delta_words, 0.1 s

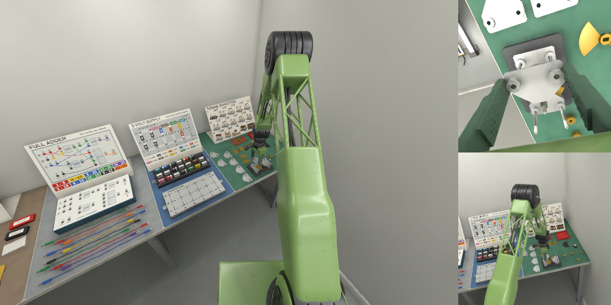R 178 814 783, 0 100 0, -48 0 88, 68. Base. Head -1 44. Camera 919, 0 69 73, 100 0 0

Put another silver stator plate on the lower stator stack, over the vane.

R down 9 away 1 close 8 E499500
